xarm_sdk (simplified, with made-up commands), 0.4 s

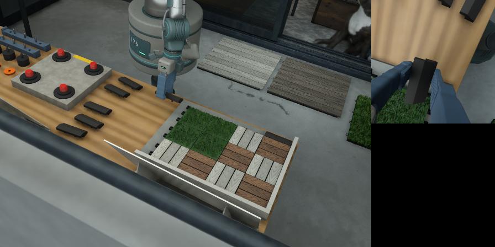R 314 357 84, 12 3 -99, -94 -31 -12, 42. Base. Camera 1064 1111 919, -55 -48 -68, -71 70 8
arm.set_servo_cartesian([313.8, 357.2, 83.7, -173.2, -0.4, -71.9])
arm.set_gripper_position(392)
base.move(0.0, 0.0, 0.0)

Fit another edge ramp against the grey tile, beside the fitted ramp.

arm.set_servo_cartesian([253.1, 440.7, 83.3, -169.1, -0.1, -71.5])
arm.set_gripper_position(299)
base.move(0.0, -0.1, 0.0)
